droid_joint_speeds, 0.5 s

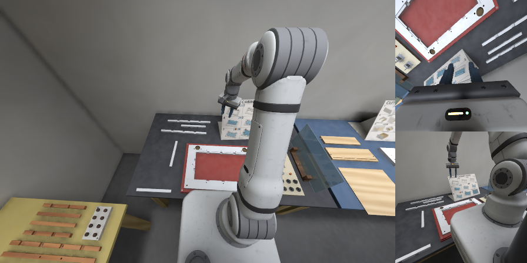R joints 0 25 104 0 51 33, 573 -2 298, 0 0 -100, 54 84 -1, 36. Torso joints 606. Base. Camera 1 152 832, 63 2 -78, 3 -100 0

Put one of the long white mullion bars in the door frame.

[0.00, 0.01, -0.01, 0.00, 0.00, 0.00, 0.67, 0.000, 0.059, -0.004, 0.087]
